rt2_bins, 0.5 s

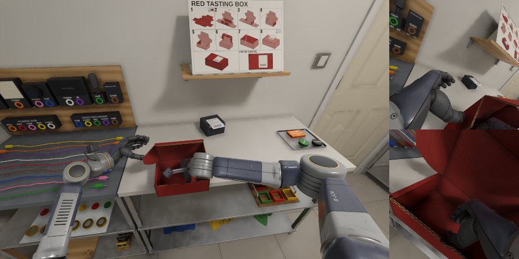R 537 -24 837, 1 7 -100, 99 16 2, 27, tips 14 25 123, 21 67 125, 4 66 124, -12 70 122, -27 72 109. L 611 131 965, 16 -93 -34, -98 -11 -17, 77, tips 13 -3 124, 21 -94 125, 4 -94 125, -13 -94 122, -27 -94 107. Base. Head -7 36. Camera 117 -9 1397, 81 -10 -58, -12 -99 0

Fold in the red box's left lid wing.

0 128 128 128 128 128 128 226 128 134 127 127 126 128 128 127 128 128 128 128 128 128 128 152 81 129 128 127 167 36 129 130 128 128 128 128 128 128 128 128 128 128 128 128 128 128 128 128 128 128
